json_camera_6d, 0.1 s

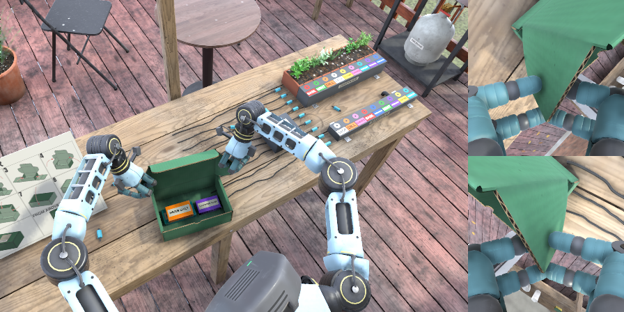R -9 47 1189, -26 77 58, 50 -41 77, 0, tips 19 -6 109, 19 10 108, -19 6 107, -19 -5 107. L -276 117 1121, 30 63 71, 91 3 -41, 0, tips 19 5 108, 19 -11 108, -19 -5 107, -19 6 107. Base. Camera 1171, 7 -57 -82
{"right": {"position": [-0.009, 0.047, 1.189], "rotation": [-0.827, -0.488, 0.278, 0.497, -0.407, 0.767], "gripper": 0.000, "thumb": [0.019, -0.006, 0.109], "index": [0.019, 0.010, 0.108], "middle": [-0.019, 0.006, 0.107], "ring": [-0.019, -0.005, 0.107]}, "left": {"position": [-0.276, 0.117, 1.121], "rotation": [0.280, -0.773, 0.569, 0.913, 0.032, -0.406], "gripper": 0.000, "thumb": [0.019, 0.005, 0.108], "index": [0.019, -0.011, 0.108], "middle": [-0.019, -0.005, 0.107], "ring": [-0.019, 0.006, 0.107]}, "base": [0.000, 0.000, 0.000]}

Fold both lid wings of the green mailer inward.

{"right": {"position": [-0.028, 0.060, 1.179], "rotation": [-0.596, -0.672, 0.439, 0.666, -0.108, 0.738], "gripper": 0.000, "thumb": [0.019, 0.001, 0.103], "index": [0.019, -0.002, 0.101], "middle": [-0.019, -0.002, 0.101], "ring": [-0.019, 0.002, 0.101]}, "left": {"position": [-0.251, 0.119, 1.122], "rotation": [-0.054, -0.812, 0.581, 0.894, -0.298, -0.333], "gripper": 0.000, "thumb": [0.018, -0.001, 0.104], "index": [0.019, 0.000, 0.100], "middle": [-0.019, 0.002, 0.101], "ring": [-0.019, -0.002, 0.101]}, "base": [0.000, 0.000, 0.000]}
